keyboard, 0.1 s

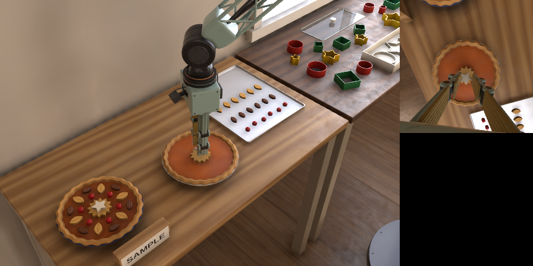R -4 910 958, 0 100 0, -28 0 96, 35. Camera 998, 0 67 74, 100 1 0

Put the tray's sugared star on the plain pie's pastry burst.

> f4 x1
